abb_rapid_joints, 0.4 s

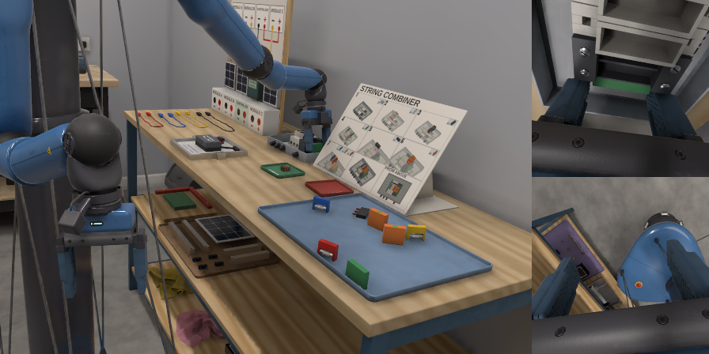R joints 11 -13 127 0 -107 -138, 359 -268 54, 11 -2 -99, -79 -61 -8, 94. L joints 82 46 38 14 -89 -110, 213 784 37, 22 -12 -97, 46 89 0, 61. Torso joints 762. Base. Camera 888 -737 472, -47 82 -32, 85 52 8
T_ROB_R: MoveAbsJ [10.7,-13.4,126.7,0.0,-106.7,-138.0], vmax, fine, tool0;
T_ROB_R: g_MoveTo 94.0;
T_ROB_L: MoveAbsJ [82.0,46.4,37.8,13.6,-89.2,-110.4], vmax, fine, tool0;
T_ROB_L: g_MoveTo 60.7;
Set_torso [761.6];
Set_base [0.0,0.0,0.0];

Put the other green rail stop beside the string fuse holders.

T_ROB_R: MoveAbsJ [10.8,-13.4,126.7,0.0,-106.7,-138.0], vmax, fine, tool0;
T_ROB_L: MoveAbsJ [82.0,39.4,59.5,13.8,-97.4,-108.8], vmax, fine, tool0;
T_ROB_L: g_MoveTo 64.7;
